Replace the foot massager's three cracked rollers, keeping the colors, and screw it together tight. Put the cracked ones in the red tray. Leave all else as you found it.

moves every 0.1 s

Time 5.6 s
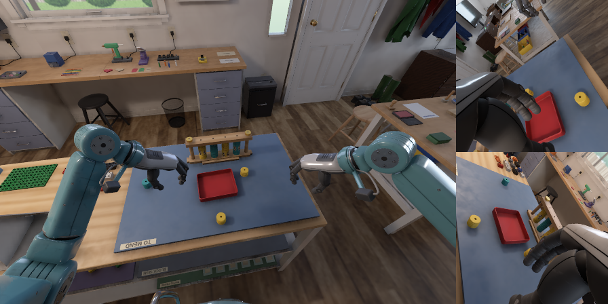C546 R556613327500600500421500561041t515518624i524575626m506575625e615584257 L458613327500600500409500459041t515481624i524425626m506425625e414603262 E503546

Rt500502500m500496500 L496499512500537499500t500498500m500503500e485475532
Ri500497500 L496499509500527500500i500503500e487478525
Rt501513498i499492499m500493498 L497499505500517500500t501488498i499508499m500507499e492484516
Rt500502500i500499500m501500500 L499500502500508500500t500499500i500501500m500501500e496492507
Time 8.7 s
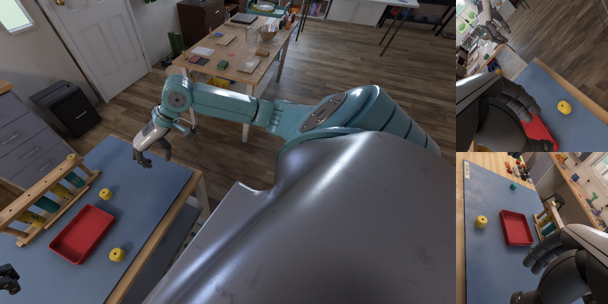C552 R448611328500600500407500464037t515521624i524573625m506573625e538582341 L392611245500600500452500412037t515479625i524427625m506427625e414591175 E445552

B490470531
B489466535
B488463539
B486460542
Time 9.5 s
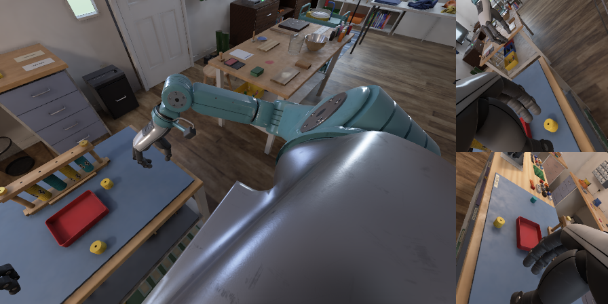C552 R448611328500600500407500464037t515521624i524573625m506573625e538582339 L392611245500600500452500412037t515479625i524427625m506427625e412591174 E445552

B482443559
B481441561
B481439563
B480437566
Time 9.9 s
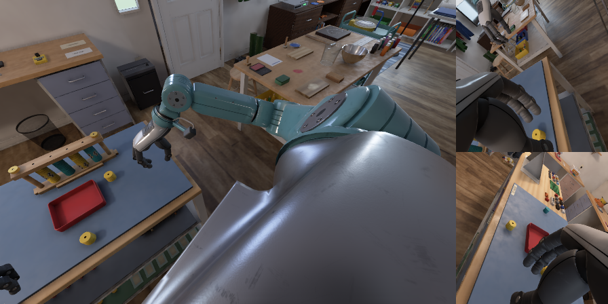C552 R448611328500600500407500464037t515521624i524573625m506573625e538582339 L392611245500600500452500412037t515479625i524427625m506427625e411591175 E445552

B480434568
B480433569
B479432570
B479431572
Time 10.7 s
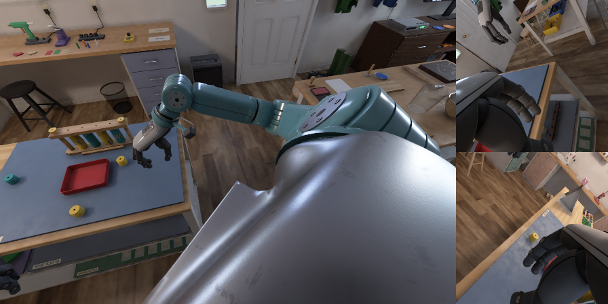C552 R448611328500600500407500464037t515521624i524573625m506573625e537582339 L392611245500600500452500412037t515479625i524427625m506427625e411591175 E445552

B479430572
B479431571
B479431571
B480432570
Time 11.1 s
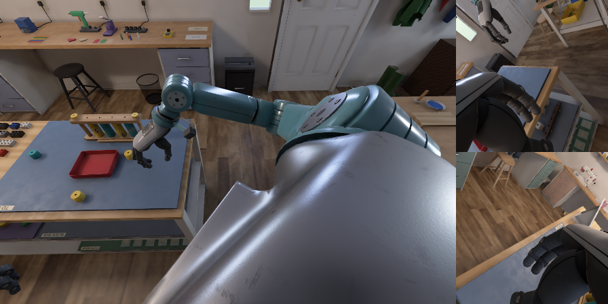C552 R448611328500600500407500464037t515521624i524573625m506573625e538582339 L392611245500600500452500412037t515479625i524427625m506427625e411591175 E445552

B480434568
B480436567
B481438565
B481440562
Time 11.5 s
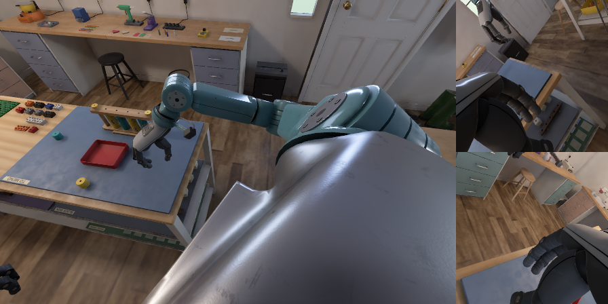C552 R448611328500600500407500464037t515521624i524573625m506573625e537582339 L392611245500600500452500412037t515479625i524427625m506427625e412591175 E445552

B482442560
B482445557
B483448554
B484451551
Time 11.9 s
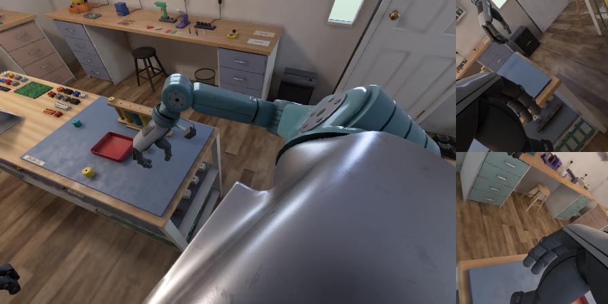C552 R448611328500600500407500464037t515521624i524573625m506573625e537582340 L392611245500600500452500412037t515479625i524427625m506427625e412591174 E445552

B485454548
B486458544
B487461540
B488465536
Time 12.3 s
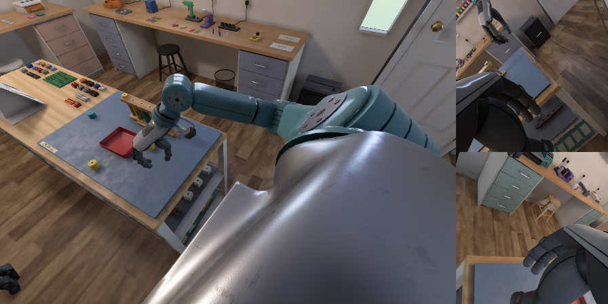C552 R448611328500600500407500464037t515521624i524573625m506573625e538582342 L392611245500600500452500412037t515479625i524427625m506427625e416591174 E445552

B489469533
B491473529
B492477524
B493481519
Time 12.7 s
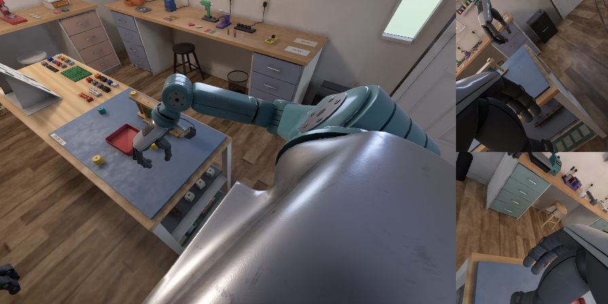C552 R448611328500600500407500464037t515521624i524573625m506573625e538582341 L392611245500600500452500412037t515479625i524427625m506427625e414591174 E445552

B495486515
R500500500 B497490511
B498494506
hold
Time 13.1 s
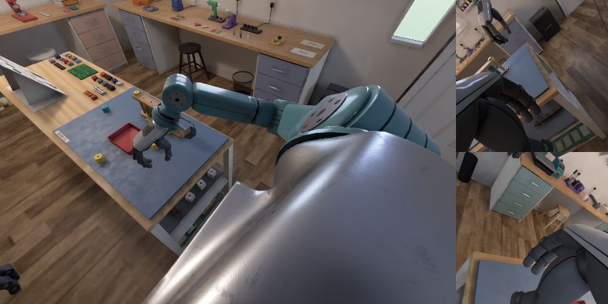C552 R448611328500600500407500464037t515521624i524573625m506573625e538582342 L392611245500600500452500412037t515479625i524427625m506427625e416591174 E445552

B500496500
B500491500
B500484500
B500477500
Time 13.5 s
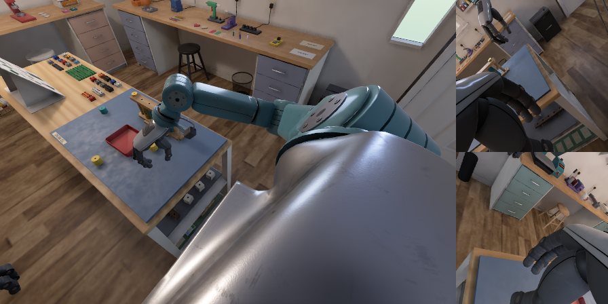C552 R448611328500600500407500464037t515521624i524573625m506573625e538582342 L392611245500600500452500412037t515479625i524427625m506427625e416591175 E445552

B500471500
B500467501
B500462501
B500456500
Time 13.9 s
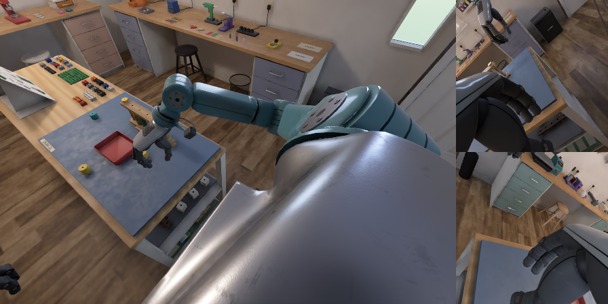C552 R448611328500600500407500464037t515521624i524573625m506573625e537582340 L392611245500600500452500412037t515479625i524427625m506427625e415591173 E445552

B500451500
B500447500
B500444500
B500440500
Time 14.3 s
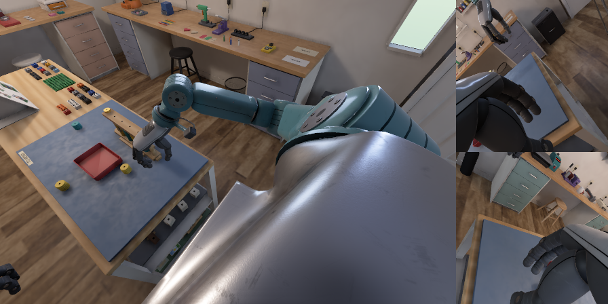C552 R448611328500600500407500464037t515521624i524573625m506573625e536582339 L392611245500600500452500412037t515479625i524427625m506427625e414591172 E445552

B500437500
B500434500
B500432500
B500430501
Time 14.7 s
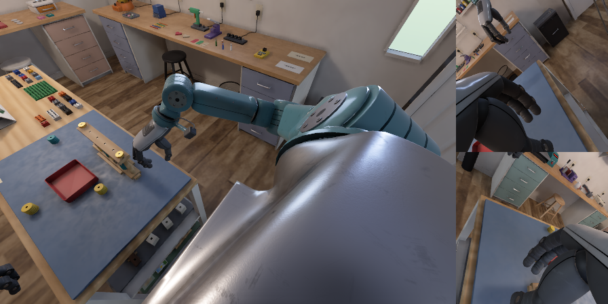C552 R448611328500600500407500464037t515521624i524573625m506573625e538582342 L392611245500600500452500412037t515479625i524427625m506427625e416591174 E445552

B500429501
B500428500
B500428500
B500428500
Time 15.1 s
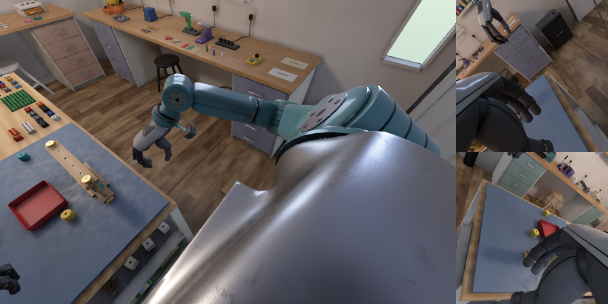C552 R448611328500600500407500464037t515521624i524573625m506573625e536582338 L392611245500600500452500412037t515479625i524427625m506427625e414591171 E445552

B500429500
B500430500
B500432501
B500434501
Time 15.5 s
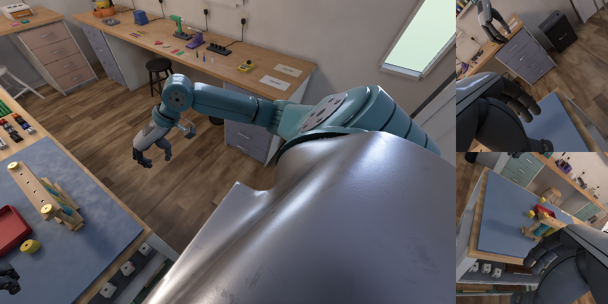C552 R448611328500600500407500464037t515521624i524573625m506573625e536582339 L392611245500600500452500412037t515479625i524427625m506427625e414591171 E445552

B500437500
B500440500
B500444500
B500448500
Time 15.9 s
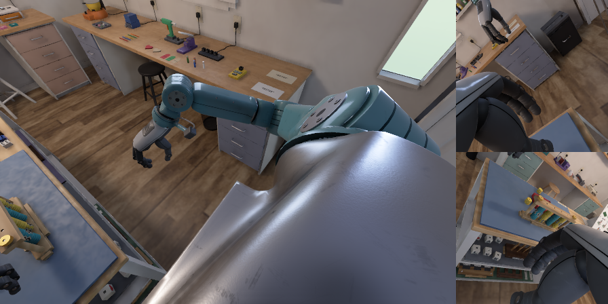C552 R448611328500600500407500464037t515521624i524573625m506573625e536582339 L392611245500600500452500412037t515479625i524427625m506427625e414591172 E445552

B500452500
B500457500
B500462500
B500467500
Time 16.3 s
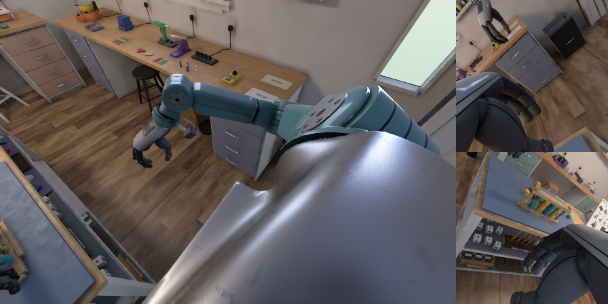C552 R448611328500600500407500464037t515521624i524573625m506573625e537582340 L392611245500600500452500412037t515479625i524427625m506427625e415591173 E445552

B500473500
B500479500
B500485500
B500490500
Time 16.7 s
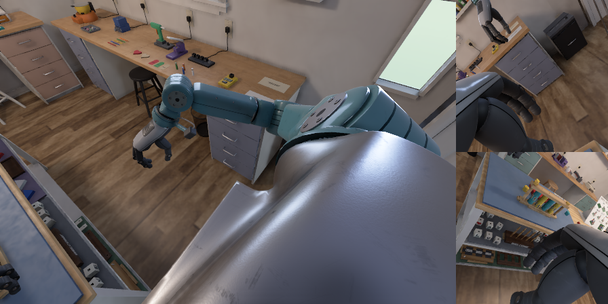C552 R448611328500600500407500464037t515521624i524573625m506573625e538582342 L392611245500600500452500412037t515479625i524427625m506427625e416591174 E445552

hold
hold
hold
hold
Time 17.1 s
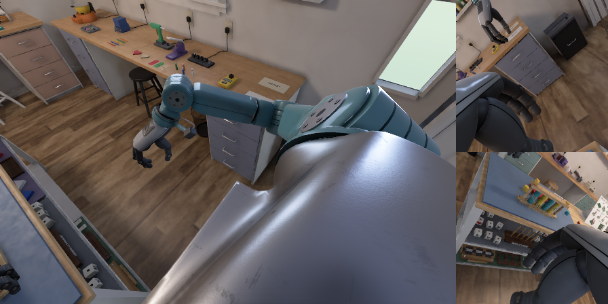C552 R448611328500600500407500464037t515521624i524573625m506573625e538582342 L392611245500600500452500412037t515479625i524427625m506427625e416591175 E445552

hold
hold
hold
hold
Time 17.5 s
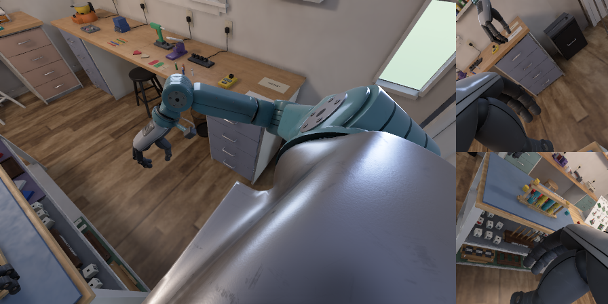C552 R448611328500600500407500464037t515521624i524573625m506573625e538582342 L392611245500600500452500412037t515479625i524427625m506427625e416591174 E445552

E508501
E530502
E562505
E595507
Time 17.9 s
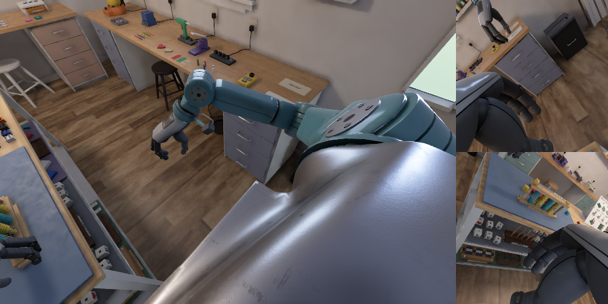C553 R464611336500600500402500479037t515521624i524573625m506573625e555582335 L396611263500600500439500421037t515479625i524427625m506427625e408591189 E454553

E620509
E633509
E631509
E615508
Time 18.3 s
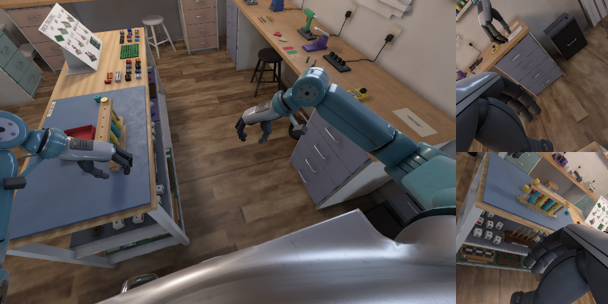C555 R526610340500600500406500534037t515521624i524573625m506573625e602581291 L429610315500600500406500466037t515479625i524427625m506427625e400590246 E486555

E587507
E551504
hold
hold
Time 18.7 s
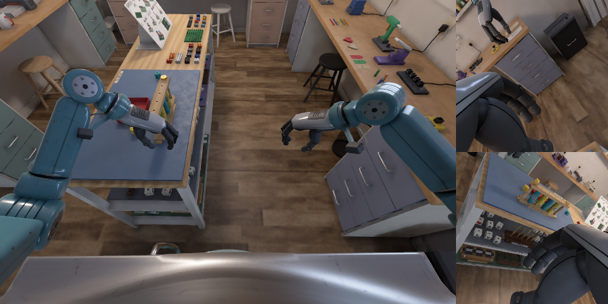C556 R550610332500600500417500555037t515521624i524573625m506573625e614581267 L450610330500600500401500489037t515479625i524427625m506427625e406590269 E500556

hold
hold
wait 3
B502498503
B505493509
